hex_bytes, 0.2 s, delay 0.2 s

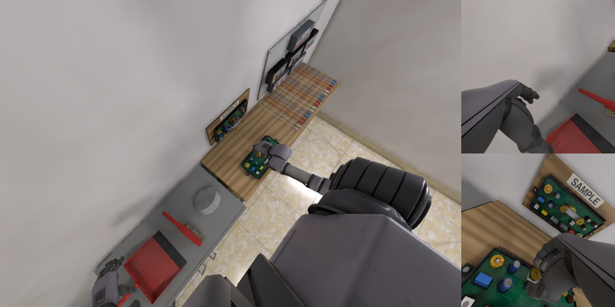R 173 893 341, 0 100 0, -68 0 73, 34, tips 15 22 125, 23 71 125, 5 71 125, -11 40 66, -27 37 60. L -385 691 -212, -9 100 -1, 63 4 -78, 96, tips 15 12 123, 26 -105 124, 5 -106 125, -16 -106 122, -40 -102 103. Base. Camera 1805, 0 93 36, 100 0 0

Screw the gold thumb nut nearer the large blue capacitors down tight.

8027F881A7FF7F93A6A57800800800800800800800800800800800800800800800800800800800800800000800800800800800800800800800800800800800800800800800800
